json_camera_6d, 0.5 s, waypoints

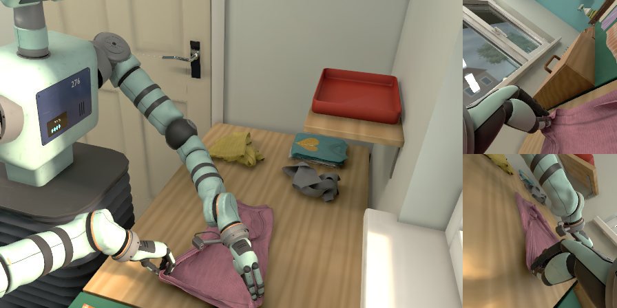R -164 267 875, 6 84 54, 94 -23 24, 0, tips 13 40 101, 19 44 104, 4 48 104. L 50 296 820, 30 95 5, -35 6 93, 0, tips 13 -30 105, 18 -42 105, 4 -39 105. Base. Camera 723, 2 -85 -52
{"right": {"position": [-0.164, 0.267, 0.875], "rotation": [-0.329, -0.498, 0.802, 0.942, -0.229, 0.244], "gripper": 0.000, "thumb": [0.013, 0.040, 0.101], "index": [0.019, 0.044, 0.104], "middle": [0.004, 0.048, 0.104]}, "left": {"position": [0.050, 0.296, 0.820], "rotation": [-0.888, 0.292, -0.354, -0.352, 0.062, 0.934], "gripper": 0.000, "thumb": [0.013, -0.030, 0.105], "index": [0.018, -0.042, 0.105], "middle": [0.004, -0.039, 0.105]}, "base": [0.000, 0.000, 0.000]}

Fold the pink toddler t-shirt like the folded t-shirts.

{"right": {"position": [-0.168, 0.278, 0.875], "rotation": [-0.377, -0.488, 0.787, 0.924, -0.253, 0.286], "gripper": 0.000, "thumb": [0.014, 0.052, 0.096], "index": [0.017, 0.034, 0.099], "middle": [0.004, 0.043, 0.102]}, "left": {"position": [0.029, 0.288, 0.815], "rotation": [-0.951, 0.219, -0.219, -0.233, -0.039, 0.972], "gripper": 0.000, "thumb": [0.016, -0.054, 0.094], "index": [0.016, -0.025, 0.097], "middle": [0.004, -0.033, 0.101]}, "base": [0.000, 0.000, 0.000]}
